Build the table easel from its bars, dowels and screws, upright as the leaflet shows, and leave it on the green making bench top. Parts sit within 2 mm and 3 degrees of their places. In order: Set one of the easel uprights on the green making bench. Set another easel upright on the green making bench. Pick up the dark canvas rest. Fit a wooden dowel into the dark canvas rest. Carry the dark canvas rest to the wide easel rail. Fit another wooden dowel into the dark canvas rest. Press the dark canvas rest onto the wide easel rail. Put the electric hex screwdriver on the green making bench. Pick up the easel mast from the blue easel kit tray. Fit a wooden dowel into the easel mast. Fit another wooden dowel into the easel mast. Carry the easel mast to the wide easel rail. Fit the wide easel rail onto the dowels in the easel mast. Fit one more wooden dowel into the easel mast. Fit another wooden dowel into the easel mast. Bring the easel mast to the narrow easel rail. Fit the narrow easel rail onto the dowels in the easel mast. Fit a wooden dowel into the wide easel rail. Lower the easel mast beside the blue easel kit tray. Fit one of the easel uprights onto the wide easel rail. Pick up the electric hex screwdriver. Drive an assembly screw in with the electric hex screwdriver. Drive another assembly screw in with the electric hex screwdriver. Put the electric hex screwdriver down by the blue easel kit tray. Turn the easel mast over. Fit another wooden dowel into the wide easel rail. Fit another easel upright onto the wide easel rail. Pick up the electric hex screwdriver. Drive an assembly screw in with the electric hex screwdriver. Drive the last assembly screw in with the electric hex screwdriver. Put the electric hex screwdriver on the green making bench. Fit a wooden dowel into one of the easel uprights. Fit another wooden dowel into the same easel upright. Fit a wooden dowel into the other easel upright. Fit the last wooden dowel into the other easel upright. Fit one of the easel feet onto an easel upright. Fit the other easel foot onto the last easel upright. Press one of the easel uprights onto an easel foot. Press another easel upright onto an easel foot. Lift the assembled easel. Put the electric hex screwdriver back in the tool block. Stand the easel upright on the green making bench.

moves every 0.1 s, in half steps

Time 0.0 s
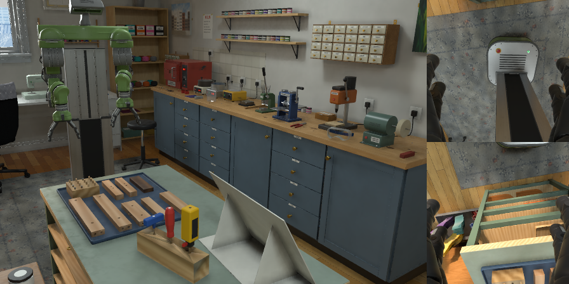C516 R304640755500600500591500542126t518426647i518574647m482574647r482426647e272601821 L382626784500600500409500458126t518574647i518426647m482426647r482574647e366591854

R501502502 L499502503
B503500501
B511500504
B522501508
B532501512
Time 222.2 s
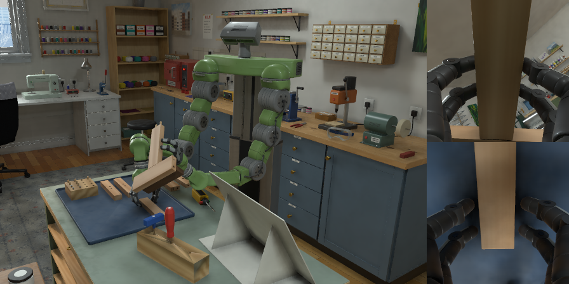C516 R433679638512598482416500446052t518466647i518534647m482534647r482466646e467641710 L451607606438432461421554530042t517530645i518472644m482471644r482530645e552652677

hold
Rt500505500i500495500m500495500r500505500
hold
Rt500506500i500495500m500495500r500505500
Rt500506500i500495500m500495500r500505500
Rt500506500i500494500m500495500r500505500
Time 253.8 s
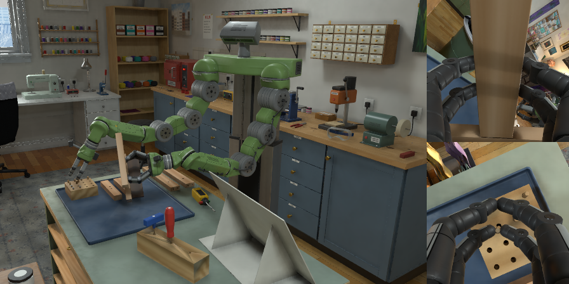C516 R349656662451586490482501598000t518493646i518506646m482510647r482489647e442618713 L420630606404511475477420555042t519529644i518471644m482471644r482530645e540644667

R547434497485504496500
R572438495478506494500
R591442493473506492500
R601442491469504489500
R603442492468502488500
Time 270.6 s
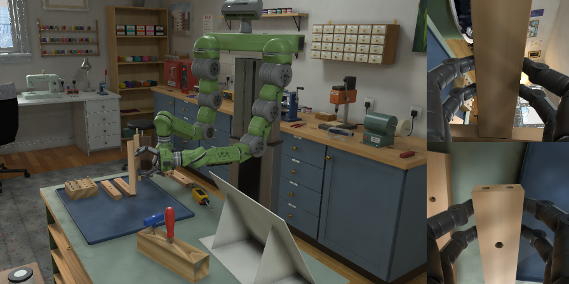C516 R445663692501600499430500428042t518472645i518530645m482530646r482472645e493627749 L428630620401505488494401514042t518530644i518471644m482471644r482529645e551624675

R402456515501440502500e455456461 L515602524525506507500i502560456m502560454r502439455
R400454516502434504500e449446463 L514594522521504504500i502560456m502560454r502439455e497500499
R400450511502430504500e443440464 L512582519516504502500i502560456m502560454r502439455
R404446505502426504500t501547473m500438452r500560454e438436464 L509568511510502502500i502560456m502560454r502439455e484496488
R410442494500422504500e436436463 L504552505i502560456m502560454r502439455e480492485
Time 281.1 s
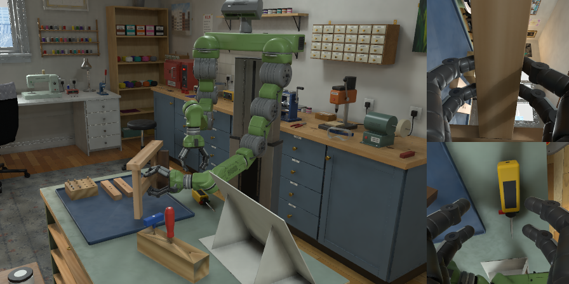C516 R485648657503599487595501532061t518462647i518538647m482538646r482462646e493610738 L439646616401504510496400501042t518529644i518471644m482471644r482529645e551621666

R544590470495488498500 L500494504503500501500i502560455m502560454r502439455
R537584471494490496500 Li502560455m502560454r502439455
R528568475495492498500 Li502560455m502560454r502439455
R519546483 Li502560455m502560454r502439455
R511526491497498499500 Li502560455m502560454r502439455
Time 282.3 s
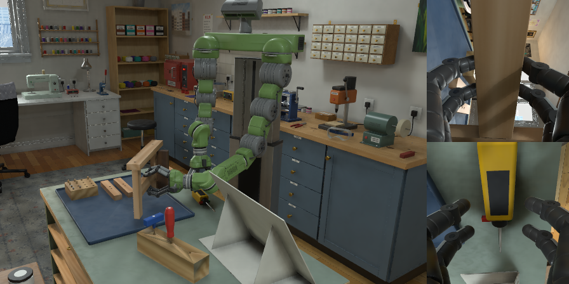C516 R493667650506599485592501539061t518462647i518538647m482538646r482462646e494618736 L439646616401503510497400500042t518529644i518471644m482471644r482529645e551621666

Li503560455m503560454r503439455
Li503560455m503560454r503439455
Li503560455m503560454r503439455
L502494504i503560455m503560454r503439455
R502500504 Li503560455m503560454r503439455
R502504504 Li503560455m503560454r503439455
R502510504 Li503560455m503560454r503439455
R502520504497498499500 Li503560455m503560454r503439455
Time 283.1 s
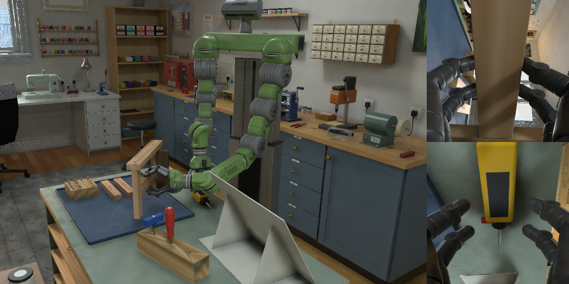C516 R493668650506599485592501539061t518462647i518538647m482538646r482462646e494618736 L439646616401503510497400500042t518529644i518471644m482471644r482529645e551621666

R502528505 Li503560455m503560454r503439455
R502532505 Li503560455m503560454r503439455
R503532501 Li503560455m503560454r503439455
R503532501 Li503560455m503560454r503439455
R501526502 Li503560455m503560454r503439455
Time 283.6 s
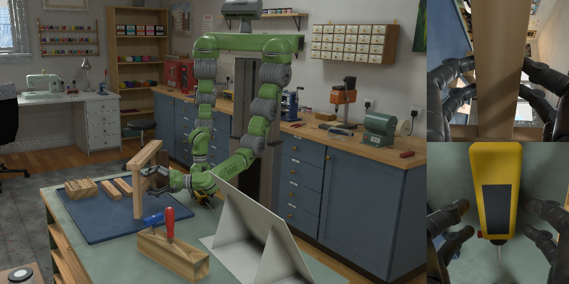C516 R493677651507599484592500540061t518462647i518538647m482538646r482462646e494620738 L439646616401503510497400500042t518529644i518471644m482471644r482529645e551621666

R502518504 Li503560455m503560454r503439455
R502510504 Lt500453474i503560455m503560454r503439455
R502504504 Li503560455m503560454r503439455
R501500502 Li503560455m503560454r503439455
Li503560456m503561455r503439456
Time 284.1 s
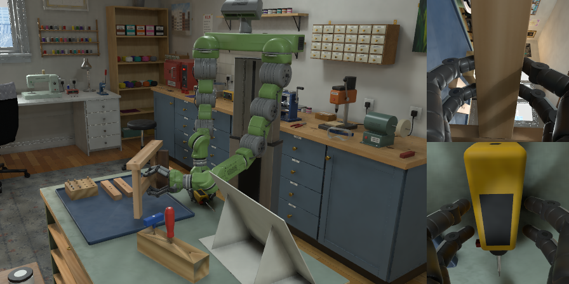C516 R493680651507598484592500540061t518462647i518538647m482538646r482462646e494621738 L439646616401503510497400500042t518529644i518471644m482471644r482529645e551621666

Rt500503500i500497500m500497500r500503500 Li503560456m503561455r503439456
Rt500505500i500495500m500495500r500505500 Li503560455m503561454r503439455
Rt500505500i500495500 Li503560455m503561454r503439455
Rt500505500i500495500m500495500r500505500 Li503560455m503561454r503439455
Rt500505500i500495500m500496500r500505500 Li503560455m503561454r503439455
Rt500505500i500495500m500495500 Li503560455m503561454r503439455
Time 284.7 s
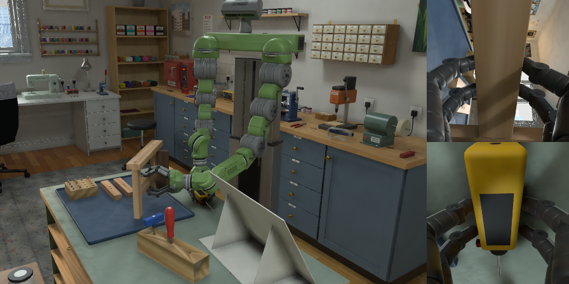C516 R493680651507598484592500540047t518469647i518532647m482532646r482468646e494621738 L439646616401503510497400500042t518529644i518471644m482471644r482529645e551621666

Rt500505500i500495500m500496500r500505500 Li503560455m503561454r503439455
Rt500505500i500495500m500496500r500505500 Li503560455m503561454r503439455
Rt500505500i500495500m500496500 Li503560455m503561454r503439455
Rt500500499i500500499m500496500r500499500 Li503560455m503561454r503439455
Rt500512497i500482495m500484496r500516496 Li503560455m503561454r503439455
Rt500532486i500456478m500458480r500543479 Li503560455m503561454r503439455
Rt500546472i500441456m500442457r500559456 Li503560455m503561454r503439455
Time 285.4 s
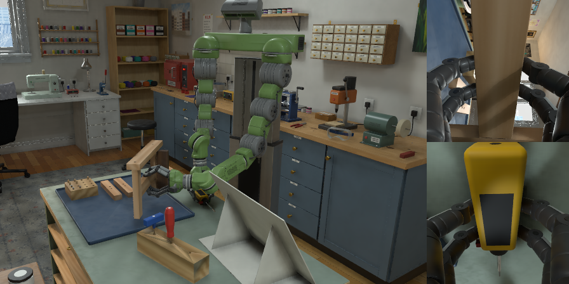C516 R493680651507598484592500540036t518474647i518526646m482526646r482474646e494621738 L439646616401503510497400500042t518529644i518471644m482471644r482529645e551621666

Rt500548467i500439449m500440451r500560450 Li503560455m503561454r503439455
Rt500547468r500559451 Li503560455m503561454r503439455
Rt500546469r500558452 Li503560455m503561454r503439455
Rr500558453 Li503560455m503561454r503439455
Li503560455m503561454r503439455
Li503560455m503561454r503439455
Li503560455m503561454r503439455
Li503560455m503561454r503439455
R502496504 Li503560455m503561454r503439455
Li503560455m503561454r503439455
Li503560455m503561454r503439455
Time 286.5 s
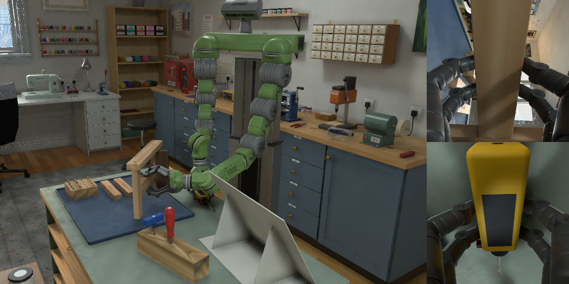C516 R493680651507598484592500540034t518476645i518526646m482526646r482476645e494621738 L439646616401503510497400500042t518529644i518471644m482471644r482529645e551621666

R501494502 Li503560455m503561454r503439455
Li503560455m503561454r503439455
R501496502 Li503560455m503561454r503439455
R501492502 Li503560455m503561454r503439455
R501484502 Lt500453475i503560455m503561455r503439456
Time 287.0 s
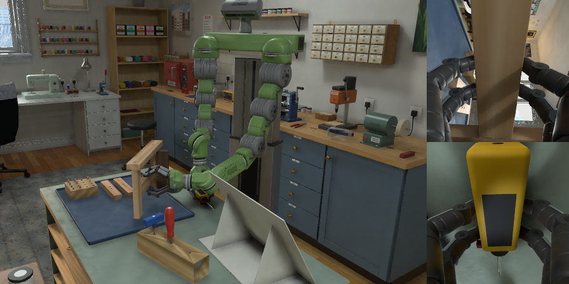C516 R493679651507598484592500540034t518476645i518526646m482526646r482476645e494621738 L439646616401503510497400500042t518529644i518471644m482471644r482529645e551621666

R502470504 Li503560455m503561455r503439456
R502456504 Li503560455m503561454r503439455
R502442504 Li503560455m503561454r503439455
R501436506501500502500t500545470m500440450 Li503560455m503561454r503439455
R495442518503496507500 Li503560456m503561455r503439456
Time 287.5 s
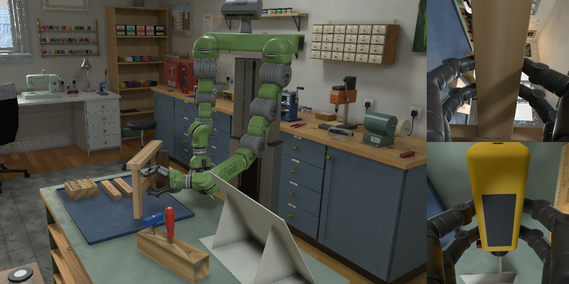C516 R493666652506598484592501540034t518476645i518526646m482526646r482476645e494619738 L439646616401503510497400500042t517530644i518471644m482471644r482529645e551621666

R486454537504492514500 Li503560456m503561455r503439456
R473468562507488521500 Li503560455m503561455r503439456
R462476582509486526500 Li503560455m503561454r503439455
R453480588512484532500 Li503560455m503561454r503439455
R447480589514482533500 Li503560455m503561454r503439455
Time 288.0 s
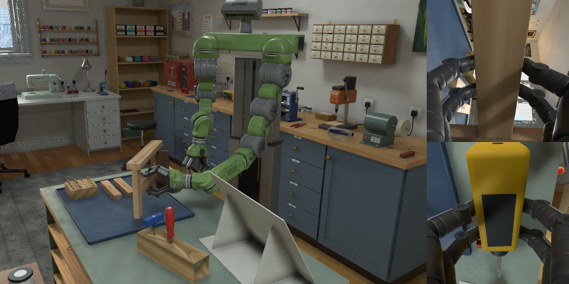C516 R483659670485598490584518552034t518476645i518526646m482526646r482476645e495616750 L439646616401503510497400500042t517530644i518471644m482471644r482529645e551621666

R439476581517482534500 Li503560455m503561455r503439456
R434470573521484532500 Li503560455m503561455r503439456
R426466561524484531500 Li503560455m503561455r503439456
R418464551526486530500e504468509 Li503560455m503561454r503439455e500498500
R413460540525488528500e503470497 Li503560455m503561454r503439455
